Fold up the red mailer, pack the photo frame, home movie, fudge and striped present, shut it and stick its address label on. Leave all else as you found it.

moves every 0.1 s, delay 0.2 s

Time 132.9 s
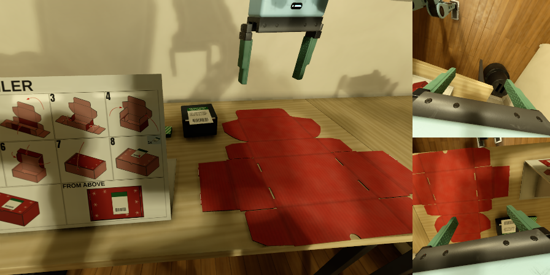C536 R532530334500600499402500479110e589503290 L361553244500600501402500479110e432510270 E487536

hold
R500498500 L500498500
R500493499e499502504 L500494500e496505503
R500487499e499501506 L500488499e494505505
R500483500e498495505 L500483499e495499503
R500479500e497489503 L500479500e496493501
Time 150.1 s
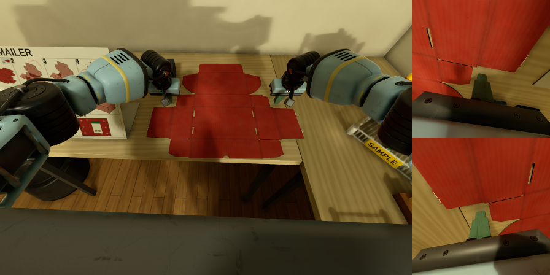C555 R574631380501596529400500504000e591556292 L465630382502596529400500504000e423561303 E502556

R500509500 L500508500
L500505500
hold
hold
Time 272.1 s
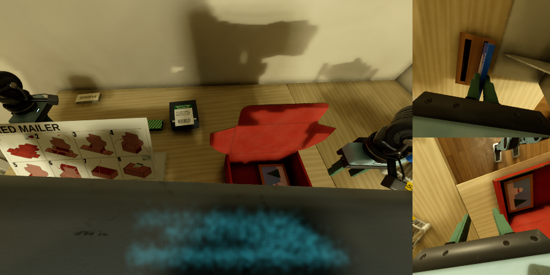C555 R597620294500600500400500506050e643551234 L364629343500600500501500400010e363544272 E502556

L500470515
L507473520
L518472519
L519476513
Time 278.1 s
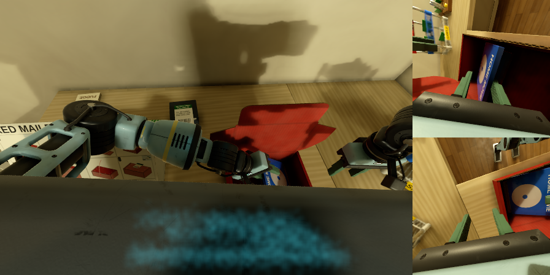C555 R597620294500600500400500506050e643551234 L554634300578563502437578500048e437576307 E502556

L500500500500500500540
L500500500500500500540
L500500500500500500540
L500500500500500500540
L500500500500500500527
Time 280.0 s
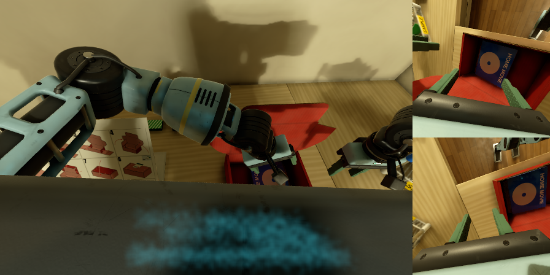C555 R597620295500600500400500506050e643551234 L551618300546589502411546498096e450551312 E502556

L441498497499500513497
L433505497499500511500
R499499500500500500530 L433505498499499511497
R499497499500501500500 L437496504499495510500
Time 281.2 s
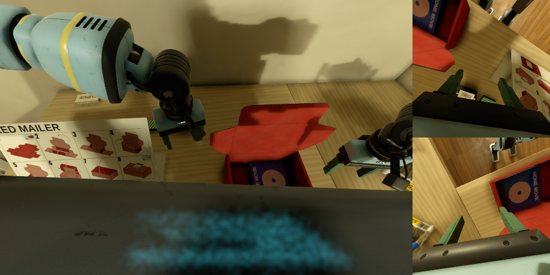C555 R595616293500600500401500512080e644550234 L485604313501600500405501470078e411526308 E502556

R497494498500504500500 L479500557501478500524e499506501
R497493498500503500500 L477497554503477499500e499504500
R497493498500503500500 L475496551505475498500
R497494499500503500500 L474496548506474498500
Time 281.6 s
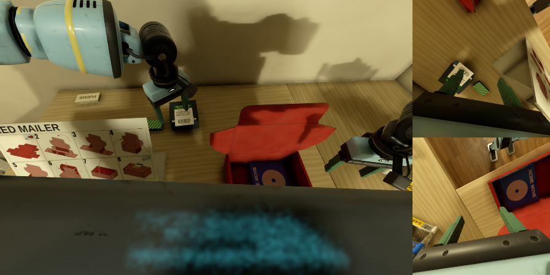C555 R594613293500600500402500518080e644550234 L475603341500600500422500437084e407528307 E502556

R497494499500503500500 L473495546508474498500
R497493499500503501500 L473494546509473498500
R497493498500503501500 L472494546508473497500
R497493498500503500500 L473495545508473497500
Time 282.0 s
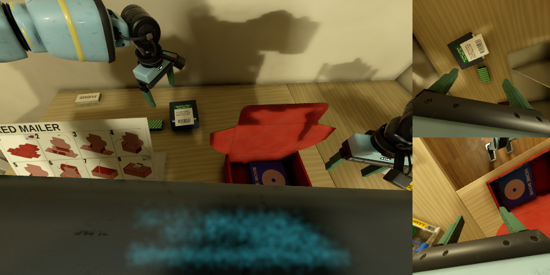C555 R593610292500600500403500523080e644549234 L464601363502599510453510412099e406530307 E502556

R497493499500503500500 L473495546509473497500
R497494499500503500500 L472494546509473498500
R498494498500503500500 L473494543508474498500
R499496499500502500500 L483496527505484498500
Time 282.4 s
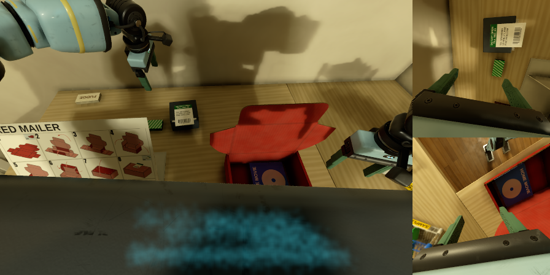C555 R591607292500600500404500527080e644549234 L452599383499598522494522403099e408532308 E502556

L495498510502495500500
L500499501
hold
hold
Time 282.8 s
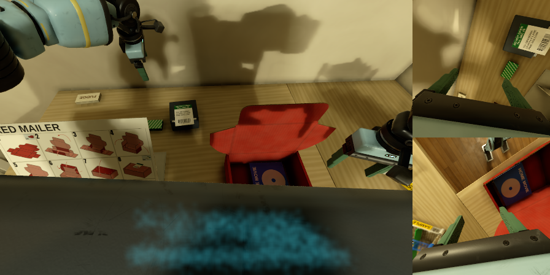C555 R591605291500600500405500530080e644549235 L446597393496596527514527405099e413534310 E502556

B500501500
B500504500
B500508500
B501512500
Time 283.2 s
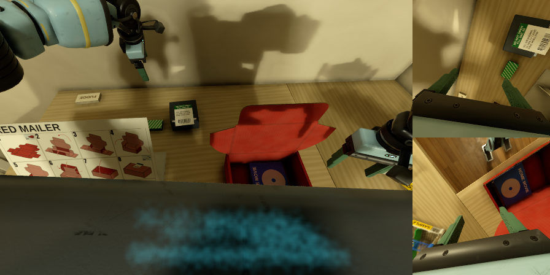C555 R591605291500600500404500530080e644549235 L446597393496596527513528405099e413534310 E502556

R498499500 B501515499
B501518499
B501521500
B501524500
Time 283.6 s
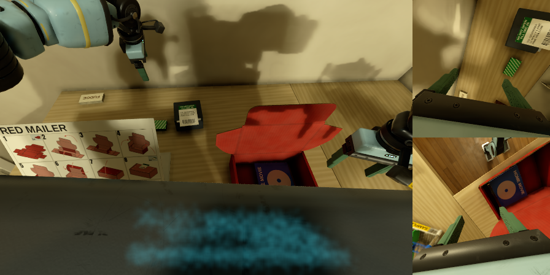C555 R591605291500600500404500530080e645549235 L446597393496596527513528405099e414534310 E502556

B501527499
B501529499
B502531499
B502533499
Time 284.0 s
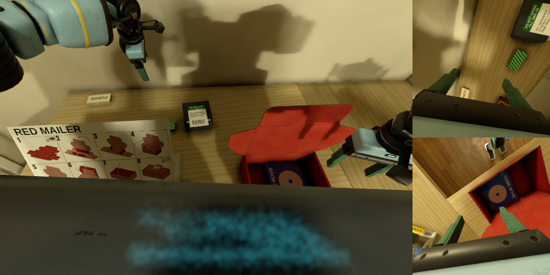C555 R591605291500600500404500530080e643549235 L446597393496596527513528405099e413534310 E502556

B502534499
B501536499
B501537499
L500500500 B502538499
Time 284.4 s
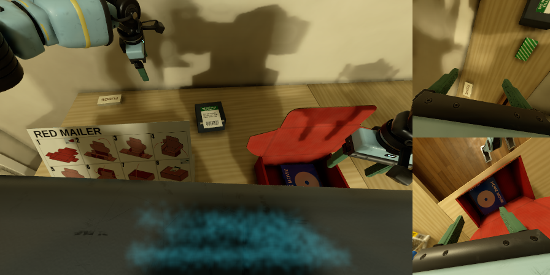C555 R591605291500600500404500530080e645549234 L446597393496596527513528405099e415534309 E502556

B502538499
B502538499
B502538499
B502538499
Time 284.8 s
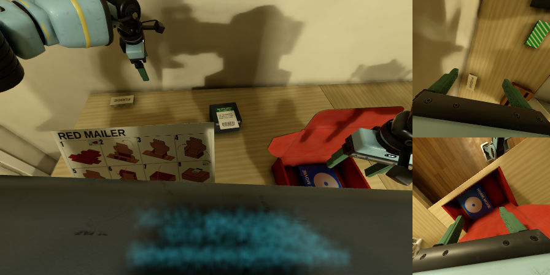C555 R591605291500600500404500530080e646549234 L446597393496596527513528405099e415534309 E502556

B502537499
B502536499
B501534499
B501532499
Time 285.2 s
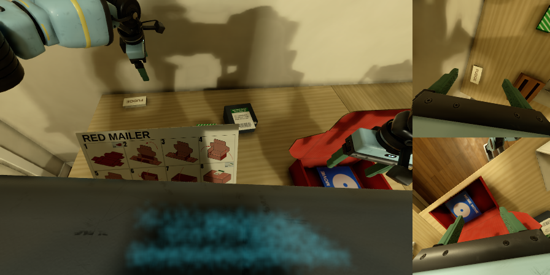C555 R591605291500600500404500530080e644549235 L446597393496596527513528405099e413534310 E502556

B502530499
B502528500
B501526500
B501523499
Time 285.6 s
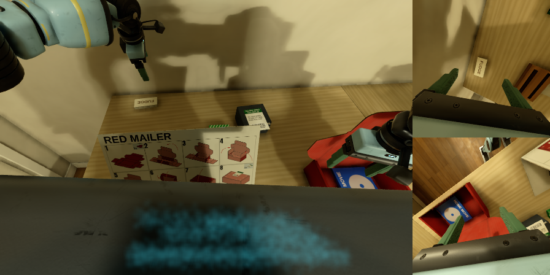C555 R591605291500600500404500530080e645549235 L446597393496596527513528405099e415534310 E502556

B501520499
B501517500
B500514500
B500511500
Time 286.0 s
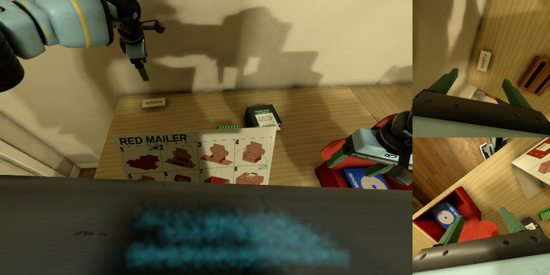C555 R591605291500600500405500530080e644549235 L446597393496596527513528405099e413534310 E502556

B500508500
hold
hold
hold
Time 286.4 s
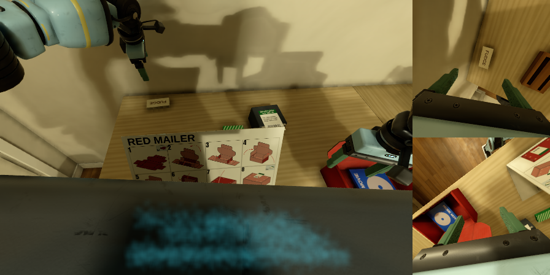C555 R591605291500600500404500530080e644549235 L446597393496596527513528405099e413534310 E502556

hold
hold
hold
R483498519500507500500
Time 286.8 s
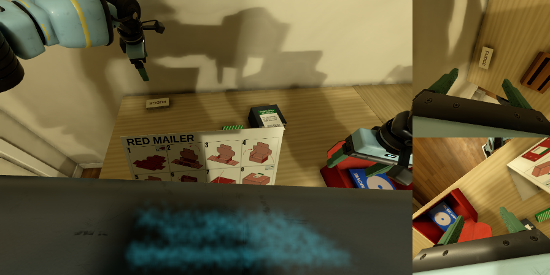C555 R591605291500600500404500530080e643549235 L446597393496596527513528405099e413534310 E502556

R466496538500514500500
R458495546500516500500
R459494546500517500500
R463494547500520500500
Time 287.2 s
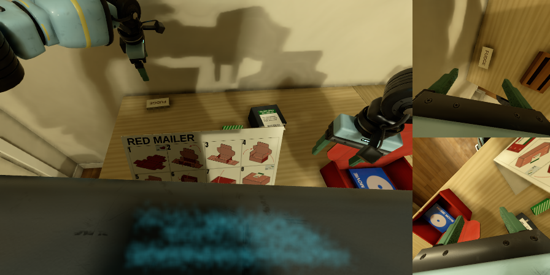C555 R584604300500600500408500539080e640554248 L446597393496596527513528405099e413534310 E502556

R468495549501522500500
R470496551501524500500e464502544
R470497552501525501500
R466498549501525501500
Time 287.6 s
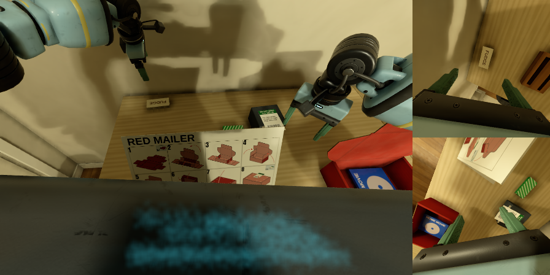C555 R568602321501600500424501565080e626560272 L446597393496596527513528405099e413534310 E502556

R461499543500526502500
R455499538500526502500
R451499536500527502500
R450500534500527503500
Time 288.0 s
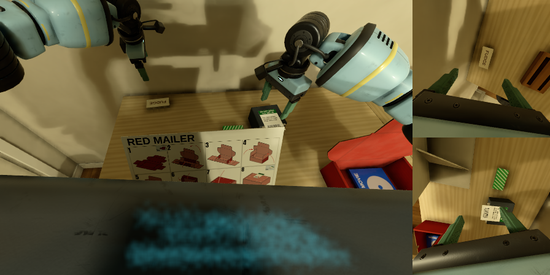C555 R550601344499600499459501591080e608560290 L446597393496596527513528405099e413534310 E502556

R454500531501525503500
R472501519501516502500
R491501507
hold
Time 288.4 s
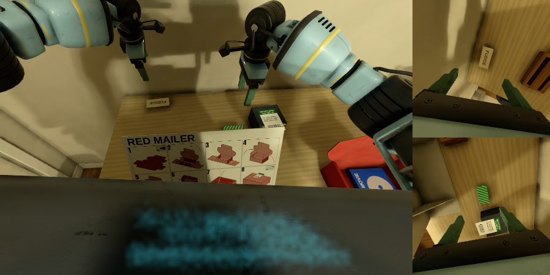C555 R530601358495600499495501600080e585559301 L446597393496596527513528405099e413534310 E502556

hold
hold
hold
Re502495500
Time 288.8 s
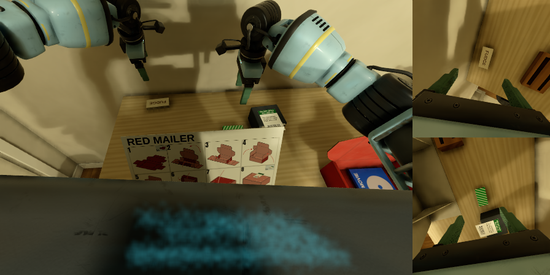C555 R529601359495600500497500600080e582559302 L446597393496596527513528405099e413534310 E502556

Re504486501
R500499501e505479502
Re505478502
Re504477501
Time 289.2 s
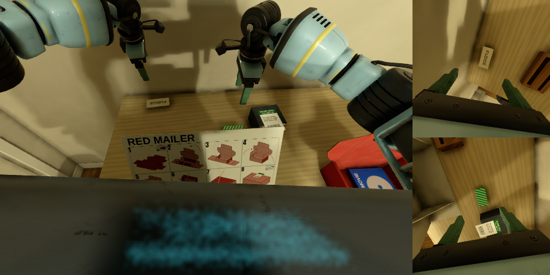C555 R529601359495600500497500600080e583556302 L446597393496596527513528405099e413534310 E502556

Re503476501
Re501477500
Re500478500
Re498476499
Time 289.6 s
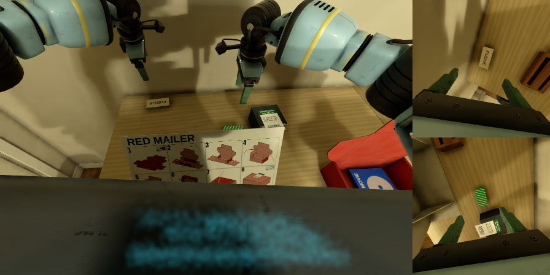C555 R529601359495600500497500600080e585545303 L446597393496596527513528405099e413534310 E502556

Re496477499
Re495477499
Re494478499
Re493479498
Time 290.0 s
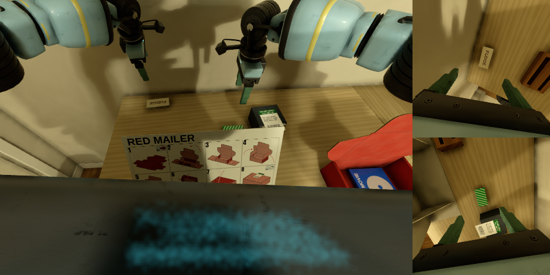C555 R529601359495600500497500600080e584536303 L446597393496596527513528405099e413534310 E502556

R499499500500499500500e491479498
Re490481498
hold
hold
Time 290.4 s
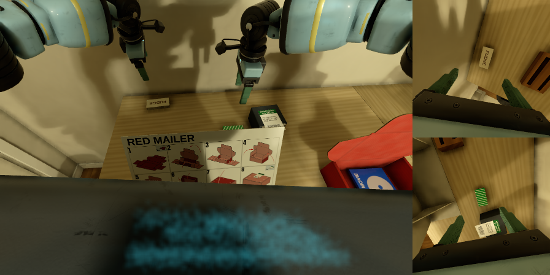C555 R529601359495600500497500600080e580526302 L446597393496596527513528405099e413534310 E502556

hold
R501500500
hold
R500501500 L500501500
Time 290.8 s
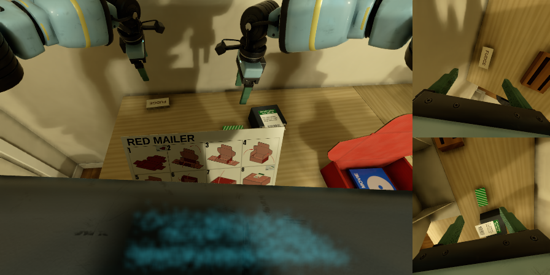C555 R529601359495600500497500600080e579524302 L446597393496596527513528405099e413534310 E502556

R500508499499500500500e503508503 L500509500499500500500e498508503
R500517499e509520508 L500519500498500500500e493518506
R500525499498500500500e514530512 L500527499e487526509
R500525501e514532512 L500525501e484527509
R500523501e513531511 L500523500500500500500e486527508
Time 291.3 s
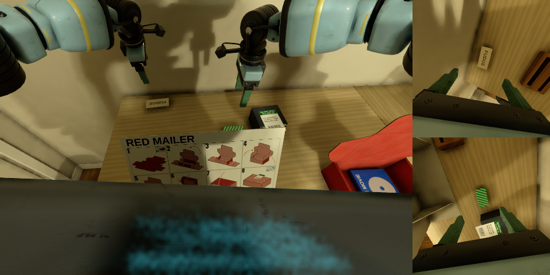C555 R529603356495600498497501600080e581526301 L446600391496597525513526404099e412536309 E502556

R500521500e512530509 L500522499e488527507
R500518500e511528508 L500518500e489525505
R500517500e509527507 L500516501e490524505
R500518500e508527506 L500517501e491525504
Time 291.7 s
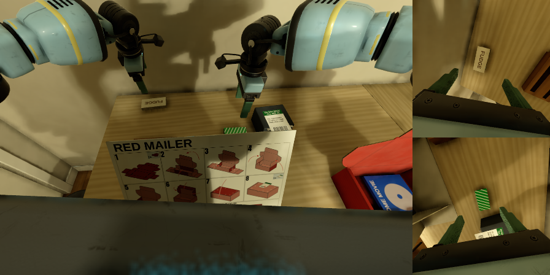C555 R528604347495600497497502600080e586530296 L445602381496597525513525404099e405539303 E502556

R500519500e508529506 L500519500501500500500e492527504
R500518501501501500500e507529505 L500517500e492526503
R500518501e506530504 L500518500e494527503
R500517500e506528504 L500516501e496525503
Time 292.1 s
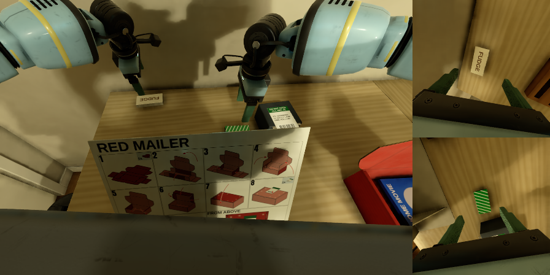C555 R528601340495600498497502600080e590531292 L445598374496597526513526404099e401538298 E502556

R500519500e505529503 L500518500e496526502
R500516500e504526503 L500516500501500500500e496524502
R500516501501500500500e504527503 L501516501e496524502
R500516500e504529503 L500515500e497525502
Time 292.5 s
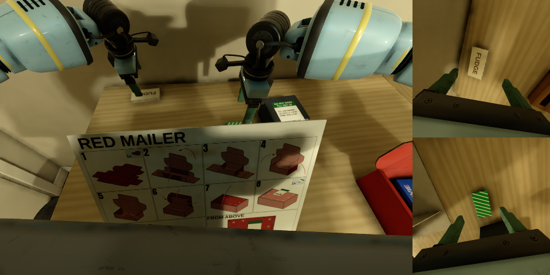C555 R528599336495600499497501600080e592534290 L445595370496597526513526404099e398539295 E502556

R500511500e503526502 L500510500e497522502
Re502517501 Le499514501
hold
L500500500
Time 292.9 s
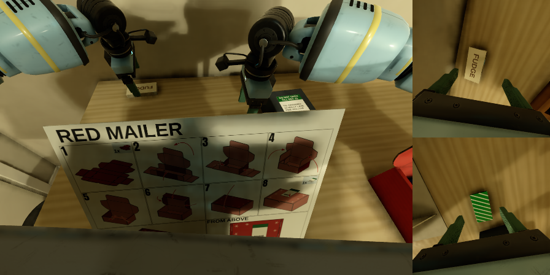C555 R528595333495600499497500600080e593536288 L445592367496596527513527405099e397540293 E502556

hold
hold
L500501500
Re499493500
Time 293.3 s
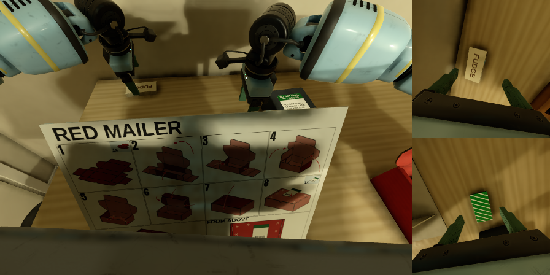C555 R528594333495600500497500600080e593537288 L445591367496596527513527405099e397541293 E502556

Re499482499
R500500501501499500500e498478499
Re496476499
R500500500500500500500e494475498 Le500497500
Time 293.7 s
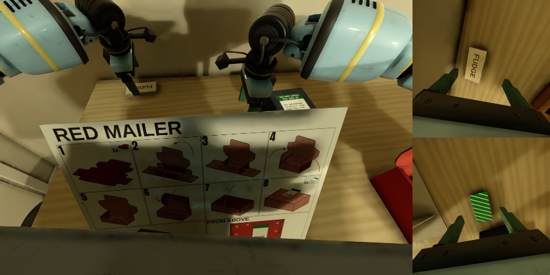C555 R528595333495600499497500600080e593533288 L445591367496596527513527405099e397541293 E502556

Re493476498
R500501499e492478498
R499499500e490476497 L500499500501500500500e499503499
Re489477497
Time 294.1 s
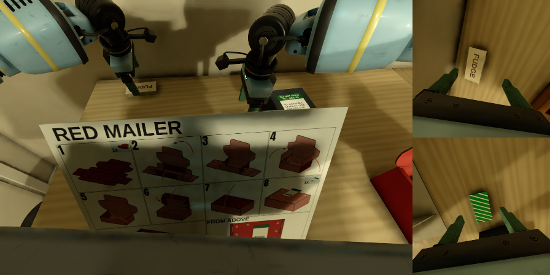C555 R528595333495600500497500600080e591523287 L445591367496596527513527405099e397540293 E502556

hold
hold
hold
R500500500
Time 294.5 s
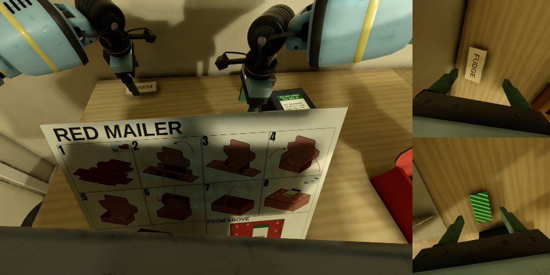C555 R528595333495600500497500600080e587514286 L445591367496596528513528405099e397541293 E502556

hold
R500501500 L500502501499500500500
R502512500 L498513507494500499500
R504524501e499509503 L495525513488499498500
R505528502 L495531514486499498500
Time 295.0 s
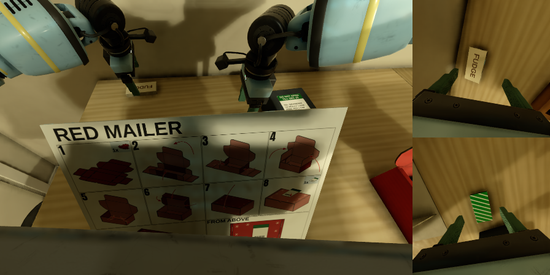C555 R528595333495600500497500600080e587515286 L445591367496596527513528405099e397541293 E502556

R504527502500499500500 L495529513489500498500
R503524501 L497526507494500499500
R501520500 L499524502498500500500
R499511500 L499515500
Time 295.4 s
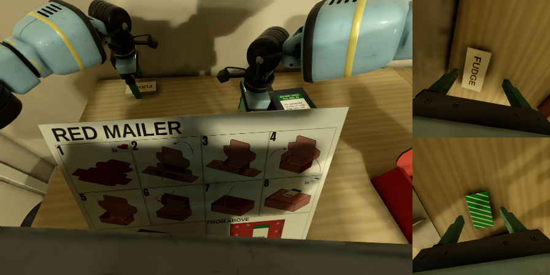C555 R529606333495600500496500600080e587519288 L443603373499600509514509401099e410546298 E502556

L499505500
hold
hold
hold
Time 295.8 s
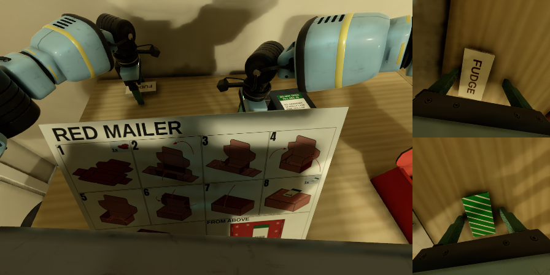C555 R530611333495600500496500600080e586523289 L442610374499600507514507401099e413549299 E502556

hold
hold
R501500500
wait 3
R500500500500500500497 L500501500500500500497
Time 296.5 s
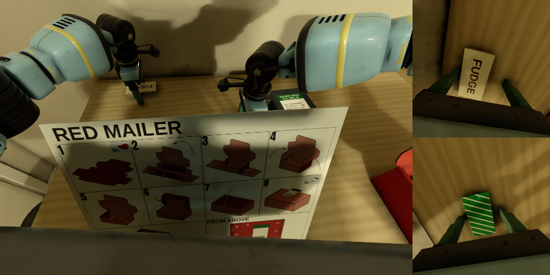C555 R530611333495600500496500600080e586522289 L442610374499600507514507401099e412549299 E502556

R500500500500500500496
L500500500500500500497
R500500500500500500497
L500500501500500500497
R500500500500500500497
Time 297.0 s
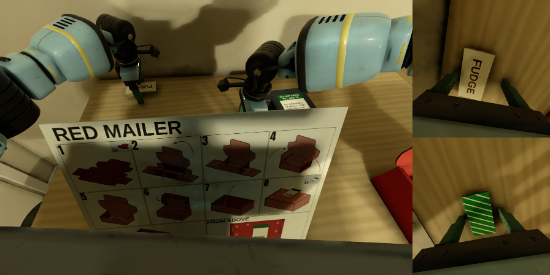C555 R530611333495600500496500600076e586522289 L442610373499600507514507401093e413549299 E502556

L501500500500500500497
R500500500500500500497 L500500500
L500500500500500500497
R500500500500500500497
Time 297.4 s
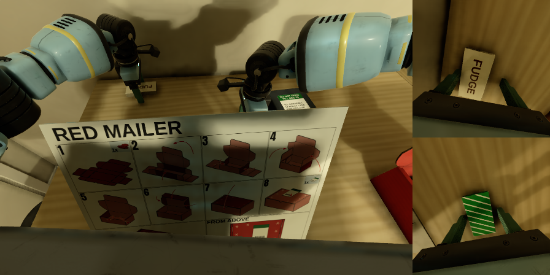C555 R530611333495600500496500600070e587522289 L443610374499600507514507401087e413549299 E502556

L500500500500500500497
R500500500500500500497
L500500500500500500497
R500500500500500500497
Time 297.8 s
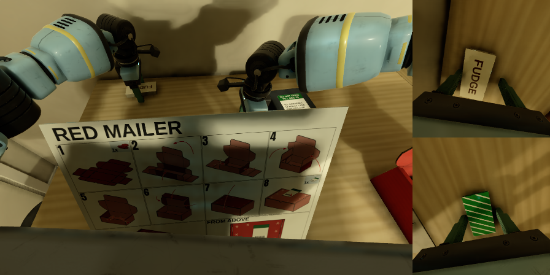C555 R530611333495600500496500600064e587522289 L442610374499600507514507401081e413549299 E502556

L500500500500500500497
hold
L500500500500500500497
hold
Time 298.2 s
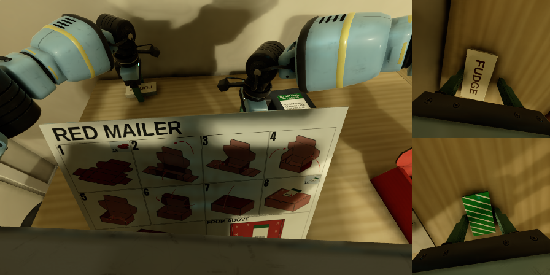C555 R530611333495600500496500600058e587522289 L442610374499600507514507401075e413549299 E502556

L500500500500500500497
hold
L500500500500500500497
hold
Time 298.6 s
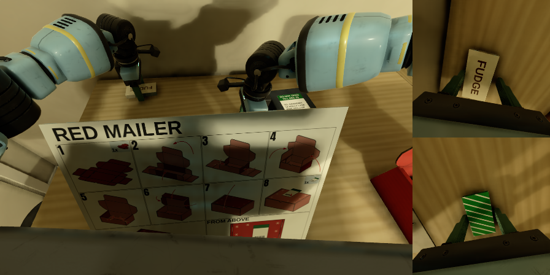C555 R530611333495600500496500600058e587522289 L442610374499600507514507401069e413549299 E502556

L500500500500500500497
hold
hold
hold
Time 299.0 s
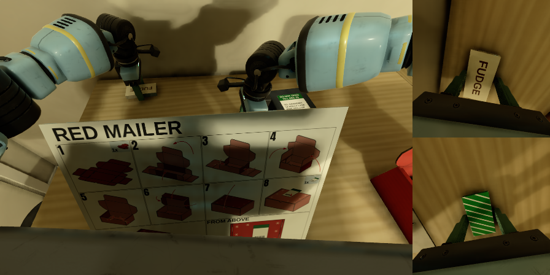C555 R530611333495600500496500600058e587522289 L442610374499600507514507401064e413549299 E502556

R500500500500500500497 L500501499500500500497
R500500500500500500496
L500500500500500500497
R500500500500500500497
L500500500500500500497
